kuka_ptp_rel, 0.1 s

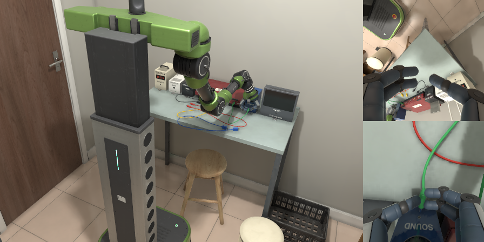R joints 7 32 70 -36 -84 -109, 680 -351 32, 7 3 -100, -22 98 1, 4, tips 0 -13 128, 12 10 130, -12 7 130. L joints 27 4 141 6 -102 -158, 441 340 201, 19 -24 -95, 78 62 0, 18, tips 0 18 129, 12 -17 130, -12 -17 130. Torso joints 636. Base. Camera -1013 -712 1003, 76 37 -53, 45 -89 2

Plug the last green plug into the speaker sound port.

R: PTP_REL {A1 -0.01, A2 0.59, A3 -0.98, A4 -0.03, A5 0.31, A6 0.24}
R: GRIP(0.0)
